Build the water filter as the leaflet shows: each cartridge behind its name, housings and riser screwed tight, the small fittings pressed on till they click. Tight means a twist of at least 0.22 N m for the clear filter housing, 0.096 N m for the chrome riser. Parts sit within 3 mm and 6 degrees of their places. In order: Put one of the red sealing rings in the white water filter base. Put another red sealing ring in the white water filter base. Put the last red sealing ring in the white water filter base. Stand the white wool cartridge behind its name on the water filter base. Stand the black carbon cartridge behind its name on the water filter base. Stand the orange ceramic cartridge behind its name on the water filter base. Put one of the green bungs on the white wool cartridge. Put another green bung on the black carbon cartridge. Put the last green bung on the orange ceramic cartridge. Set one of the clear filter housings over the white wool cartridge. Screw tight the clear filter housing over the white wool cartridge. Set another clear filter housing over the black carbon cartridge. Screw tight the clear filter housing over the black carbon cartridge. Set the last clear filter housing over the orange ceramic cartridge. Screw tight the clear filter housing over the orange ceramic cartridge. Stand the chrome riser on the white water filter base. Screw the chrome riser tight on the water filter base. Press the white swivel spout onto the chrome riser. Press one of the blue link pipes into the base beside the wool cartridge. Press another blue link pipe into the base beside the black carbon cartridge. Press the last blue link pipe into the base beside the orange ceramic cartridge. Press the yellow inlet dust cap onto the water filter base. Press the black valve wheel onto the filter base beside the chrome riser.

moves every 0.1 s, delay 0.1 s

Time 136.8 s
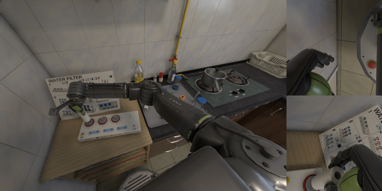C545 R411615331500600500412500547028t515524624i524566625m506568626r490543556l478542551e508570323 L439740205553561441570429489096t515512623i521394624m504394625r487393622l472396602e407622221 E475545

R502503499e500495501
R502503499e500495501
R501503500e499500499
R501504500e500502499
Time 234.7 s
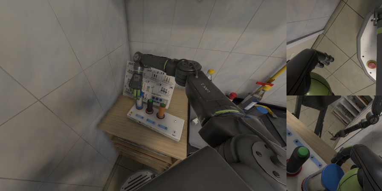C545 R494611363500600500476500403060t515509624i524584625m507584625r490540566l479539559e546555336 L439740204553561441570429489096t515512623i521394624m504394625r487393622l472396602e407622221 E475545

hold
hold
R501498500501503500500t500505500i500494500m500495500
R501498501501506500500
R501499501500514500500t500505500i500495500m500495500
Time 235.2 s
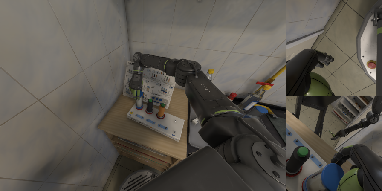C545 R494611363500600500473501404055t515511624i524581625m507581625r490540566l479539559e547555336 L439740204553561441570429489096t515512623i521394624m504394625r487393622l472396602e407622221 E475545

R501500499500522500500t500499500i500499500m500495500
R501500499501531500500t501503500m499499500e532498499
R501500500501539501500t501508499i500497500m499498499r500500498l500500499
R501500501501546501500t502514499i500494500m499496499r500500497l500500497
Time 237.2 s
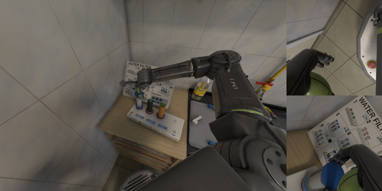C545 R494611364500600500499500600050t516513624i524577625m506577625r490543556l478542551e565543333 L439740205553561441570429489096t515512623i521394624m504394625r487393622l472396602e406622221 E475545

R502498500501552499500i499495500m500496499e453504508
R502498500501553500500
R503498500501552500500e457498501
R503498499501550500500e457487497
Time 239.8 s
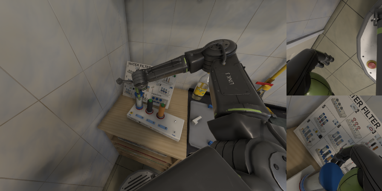C545 R494612364501600500484500599061t514508625i524584626m506584625r490542557l478541552e569536331 L438741204553561441570429489096t515512623i521394624m504394625r487393622l472396602e407622221 E475545

R500499498499451501500r500499506l501498505e535501488
R501499499499457501500l500500503e522496490
R500497501499465501500r500499504l500500503
R500498500500469501500r500500502
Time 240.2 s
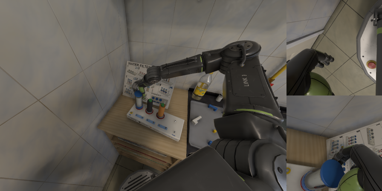C545 R494612364501600499428501569060t515509625i524584626m506584625r490541563l478540557e579535327 L438740205553561441570429489096t515512623i521394624m504394625r487393622l472396602e406622221 E475545

R500499500500471501500i500499500r500500502l501500501
R499499499500471501500t500501500l501500501e506521502
R499499499500470501500e507532503
R500500499500469500500r500500501l500499501e501536505
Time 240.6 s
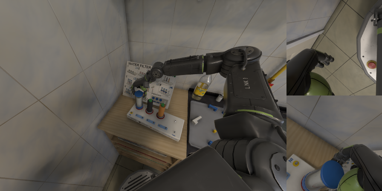C545 R494612364500600500407500538060t515509625i524584626m506584625r490540565l479540558e581539327 L438740204553561441570429489096t515512623i521394624m504394625r487393622l472396602e407622221 E475545

R500500498499465500500e493534507
R500500497499460500500
R499499498500455501500
R499499498500451500500
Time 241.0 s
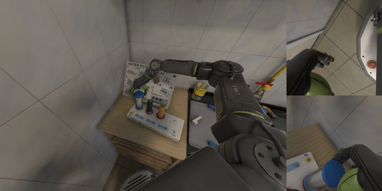C545 R494612364500600499403500476060t515510625i524584626m506584625r490540566l478539559e576555330 L438741204553561441570429489096t515512623i521394624m504394625r487393622l472396602e407622221 E475545

R500498498500448500500e453507514
R500498498500446500500
R500498499500449500500
R500498499500458499500
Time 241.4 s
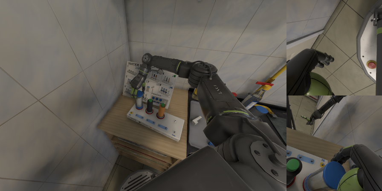C545 R494612364499600499447499415059t515510625i524584626m506584625r490540566l478539559e556558335 L439740204553561441570429489096t515512623i521394624m504394625r487393622l472396602e407622221 E475545

R500498499501470499500e464496502
R501498499501484499500
hold
hold
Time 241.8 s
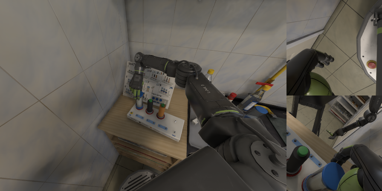C545 R494612364499600499472499404059t515510625i524584626m506584625r490540566l478539559e547557336 L439741204553561441570429489096t515512623i521394624m504394625r487393622l472396602e407622221 E475545

hold
hold
R499499498501503500500t500501500i500498500m500497500
R499499498501506500500t500504500i500495500m500495500
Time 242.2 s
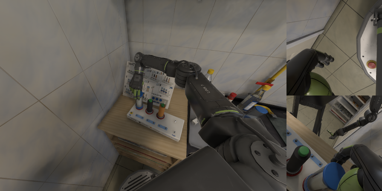C545 R494612363500600500471500404059t515510625i524583626m506583625r490540566l478539559e547557336 L439741204553561441570429489096t515512623i521394624m504394625r487393622l472396602e407622221 E475545

R500499499500513500500m500495500
R501499499500521500500t500504500i500495500m500495500
R501500499500531500500t501500500i500499500m500499500
R501500499500540501500t501505499i500497499m500498499r500500499e542497496
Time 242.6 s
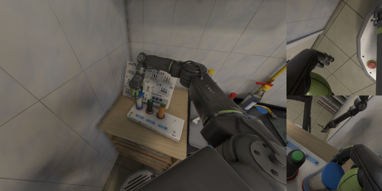C545 R494612363500600500444500417052t514512625i524579626m506579626r490540566l478539559e556558335 L439741204553561441570429489096t515512623i521394624m504394625r487393622l472396602e407622221 E475545

R502500500501547501500t502511499i499495499m500495499r500500497l501500497
R502499500501550500500t502513498i499494499m500494498
R502499500500551500500t502512499r500500497
R502499500500551501500t502512499i499492500m500492499r500500497l501501498e536484486
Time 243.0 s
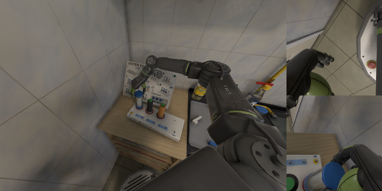C545 R494612363501600499403501475050t515515624i524580625m506580625r490540563l479539556e575555331 L439740204553561441570429489096t515512623i521394624m504394625r487393622l472396602e407622221 E475545

R502499500501544501500l501501498
R502499500501537501500i499491499r500500497l500501498
R502499500501534500500e507481495
R502499500501533500500r500501497l500500498
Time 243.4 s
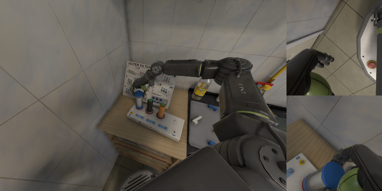C545 R494612363500600499405500533050t516515624i524579625m507579626r490540560l479540554e583547327 L439740205553561441570429489096t515512623i521394624m504394625r487393622l472396602e407622221 E475545

R502500499500532499500e501494499
R502500499500532499500t500512498r500501498l500501498
R502499500501535499500
R502499499501540499500r499501499
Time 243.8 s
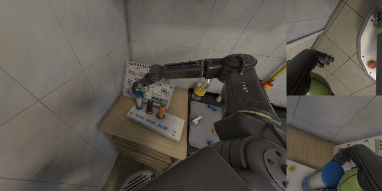C545 R494612363500600499427501568050t516515624i524579625m507579626r490541557l479541552e583545327 L439741204553561441570429489096t515512623i521394624m504394625r487393622l472396602e407622221 E475545

R501499499501544499500
R501499500501548499500
R501499500501550499500t499512499r500501499e460497513
R501498500501551500500
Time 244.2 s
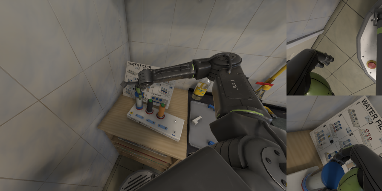C545 R494612364499600499485501599050t516514624i524579625m507578626r490542557l478541551e574546331 L439741204553561441570429489096t515512623i521394624m504394625r487393622l472396602e407622221 E475545

R501498500501552499500
R502498499501552499500e453504507
R502498499501551499500t500515498i500494499
R502498499501551500500e457498501
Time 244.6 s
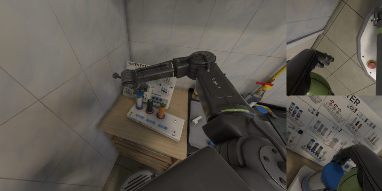C545 R494612364499600499565501576050t515513624i524578625m507577626r490543556l478541551e551547335 L439740204553561441570429489096t515512623i521394624m504394625r487393622l472396602e407622221 E475545

R502497499501548500500e460485497
R502497500501539499500e467483495
R502497500501527500500e477489496
R502496500501513500500
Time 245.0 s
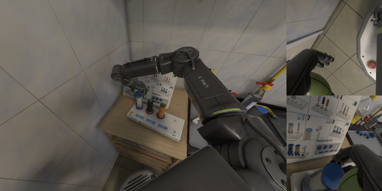C545 R494612363500600499596500528050t514513624i524577625m507578626r490543556l478541551e538542334 L439740204553561441570429489096t515512623i521394624m504394625r487393622l472396602e407622221 E475545

Rt502514499
hold
hold
R502497500500494500500t502509499i499497500m500497499
R502497500500487500500t500502500i500499500m500499500
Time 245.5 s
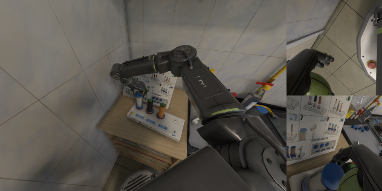C545 R494612363500600499597500526050t514512625i524577625m507577626r490543556l478541551e537541334 L439740204553561441570429489096t515512623i521394624m504394625r487393622l472396602e407622221 E475545

R502498500501476500500t499498500i500502500m500502500
R502498500500465500500t499497500i500504500m500504500e519489500
R502499499499455499500t499497500i500505500m500505500
R501500499499450499500
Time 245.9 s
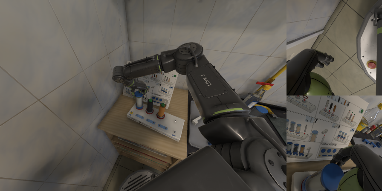C545 R494612364500600500578500562057t514509625i524580625m507580626r490543556l478541551e546537334 L439740204553561441570429489096t515512623i521394624m504394625r487393622l472396602e407622221 E475545

R501500499499448500500e540492497
R501500499499448500500t500501500i500501500m500502500r500500503l500499502
R501500499499448500500t501502500r500499504l500498505e548497492
R502501499499447500500r500498507l500499504
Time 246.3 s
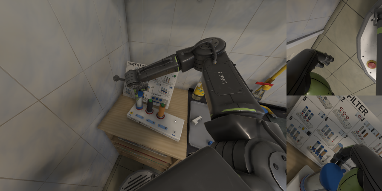C545 R494612364501600500512500599061t514508625i524583625m507583626r490542558l478541553e563535332 L439741204553561441570429489096t515512623i521394624m504394625r487393622l472396602e407622221 E475545

R501499499499448501500e543505489
R501499499499451501500r500501503l501500502e534502489
R501499500500459501500r500500502e520495491
R501499500500467501500r500500502l500500502
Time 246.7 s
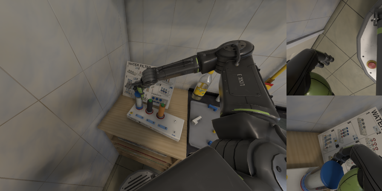C545 R494612363501600500442501581060t514509625i524584625m507584626r490541564l478540557e577535327 L438740204553561441570429489096t515512623i521394624m504394625r487393622l472396602e407622221 E475545

R500498500499471501500i499500500l500500502
R500499500499472500500r500499501e508510499
R500499499500472500500e509522501
R500500498500471500500l501499501e507530503
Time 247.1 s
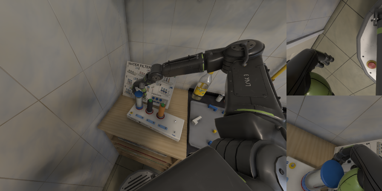C545 R494612364501600500416501554060t514509625i523584625m507584626r490541566l478540559e580536326 L439740204553561441570429489096t515512623i521394624m504394625r487393622l472396602e407622221 E475545

R500500499500470500500e503532504
R499500498499466501500e498535505
R499499498499462501500e490537508
R499499498500458500500i501499500
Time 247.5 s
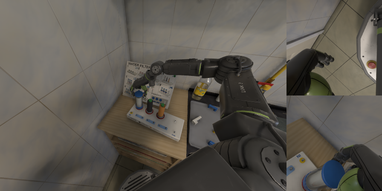C545 R494612364500600500400500504060t514509625i523584625m507584626r490540566l479539560e580553329 L438740204553561441570429489096t515512623i521394624m504394625r487393622l472396602e406622221 E475545

R500499498500453500500
R499498498500449500500
R499499499500447500500
R499498499500449499500e445501509
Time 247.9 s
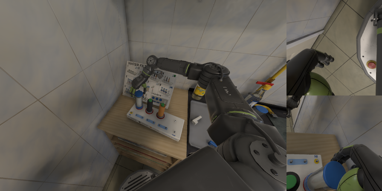C545 R494612364499600500421499439060t514509625i524584625m507584626r490540566l479539560e563559334 L438740204553561441570430489096t515512623i521394624m504394625r487393622l472396602e406621221 E475545

R500498498500457499500e453493505
R501498499501469499500
R501498499501483499500
hold
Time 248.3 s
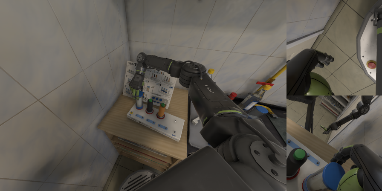C545 R494612363499600500466499406060t514509625i524584625m507584626r490540566l479539560e549557335 L439740204553561441570429489096t515512623i521394624m504394625r487393622l472396602e407621221 E475545

hold
hold
hold
Ri500498500m500498499
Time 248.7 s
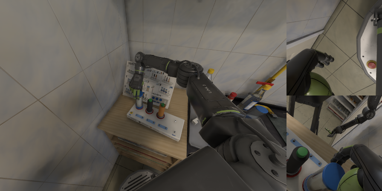C545 R494611363500600500468500405060t514509625i524584625m507584626r490540566l479539560e548557336 L439740204553561441570429489096t515512623i521394624m504394625r487393622l472396602e406622221 E475545

R500499499500503500500t501504499i500495500m500494499
R500499499500507500500t501504500i500495500m500495500
R500500499500515500500t500505500i500495500m500495500
R501500499501524500500t500501500i499500500m499500500
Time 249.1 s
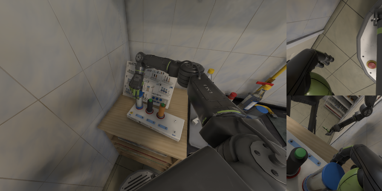C545 R494611363500600500461500408053t515512624i524579625m507580625r490540566l479539560e550557336 L439740204553561441570429489096t515512623i521394624m504394625r487393622l472396602e406622221 E475545

R501500499501534500500t501506500i499498500m500498500r500500499l500500499e537498496
R501500500500543501500t502511499i499496500m500496499r500500497l500500498
R501499500500550501500t502513499i499494500m500493499l501500497
R501499500501553501500r500500497e549491486
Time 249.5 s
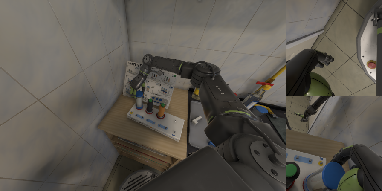C545 R494612363501600500419500442050t515515624i524579625m506580625r490540564l479539558e564557334 L439740204553561441570429489096t515512623i521394624m504394625r487393622l472396602e407622221 E475545

R501499500501549501500t500512498i499492499m500491498r500500497l501501497
R502499500501544501500r500500497e527483489
R502500500501540500500r500500497l500500498
R502499500501537500500r500500497l500500498
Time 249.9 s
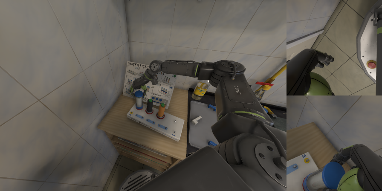C545 R494612363501600500401501514050t515515624i524579625m507580625r490540560l479540554e582551328 L439741205553561441570429489096t515512623i521394624m504394625r487393622l472396602e407622221 E475545

R502499500501534500500
R502499500501533500500
R502499499501535500500t500512499r500501498l500501498e499496500
R502499499501537500500
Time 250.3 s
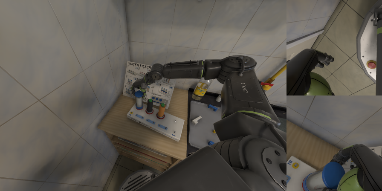C545 R493612363500600500420500561050t515515624i524579625m507580625r491540558l479540552e583546327 L439740204553561441570429489096t515512623i521394624m504394625r487393622l472396602e407622221 E475545

R502499500501539500500
R501499500501544499500r499502499l500501499
R501499500501550499500
R501499500501554499500e458498514
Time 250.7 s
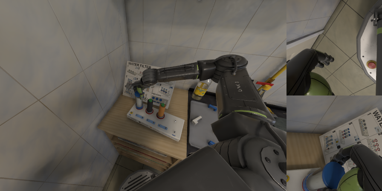C545 R493612363500600500473500596050t516515624i524579625m507580625r490542556l478541551e575547331 L439740204553561441570429489096t515512623i521394624m504394625r487393622l472396602e407622221 E475545

R501498500501556500500
R502498500501556500500
R502498499501556499500e450504507
R502498499501556499500e450496503
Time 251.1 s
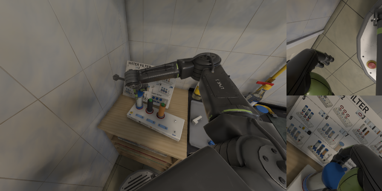C545 R494612364499600499553501585050t515514625i524578625m507579625r490542556l478541551e555548335 L439740204553561441570429489096t515512623i521394624m504394625r487393622l472396602e406621221 E475545

R502498499501555499500e452485499
R502497499502547499500e459481496
R502496500502537500500e470487496
R502496500501522500500e483494497
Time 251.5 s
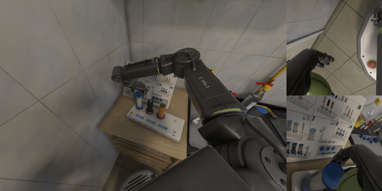C545 R494613363500600500595500531050t515514625i524578625m507579625r490542556l478541551e538543334 L439741204553561441570429489096t515512623i521394624m504394625r487393622l472396602e408622221 E475545

Re493496498
hold
hold
R501497499500495500500t500512499i500496500m499495499r500501500
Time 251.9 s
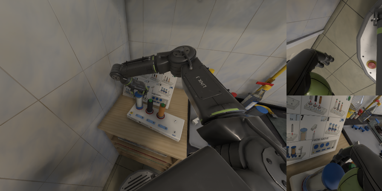C545 R494613363500600500597500525050t514513625i524577625m507578625r490542556l478541551e537542334 L439740204553561441570429489096t515512623i521394624m504394625r487393622l472396602e407622221 E475545

R501497499500488500500t500505500i500498500m500498500
R501497499500477500500t500499500i500501500m500501500r500499500
R502498499500466499500t500497500i500503500m501503500r500499500
R502499499500457499500t499496500i500505500m500505500e526489500
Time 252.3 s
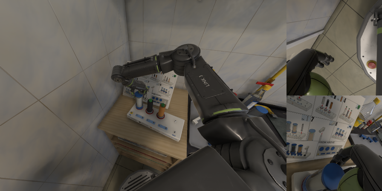C545 R494612364500600500584500554054t515511625i524579626m507580626r490542556l478541551e542539334 L439740204553561441570429489096t515512623i521394624m504394625r487393622l472396602e407622221 E475545

R502500499499451499500m500504500
R501500499499449500500i500503500l500500501e539490497
R501500499499449500500t500500499r500498503l500499503
R501500499499449500500r500499506l501497504
